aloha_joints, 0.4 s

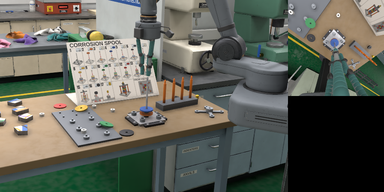R joints 21 -20 14 109 -18 67 -66, 524 -65 1006, 0 1 -100, 72 -69 -1, 18. Torso joints 753. Camera -2 1298 1401, 35 -88 -32, -93 -37 3
[0.373, -0.342, 0.249, 1.905, -0.308, 1.161, -1.159, 0.14, 0.753]

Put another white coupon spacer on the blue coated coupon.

[0.377, -0.346, 0.243, 1.942, -0.295, 1.126, -1.150, 0.08, 0.753]
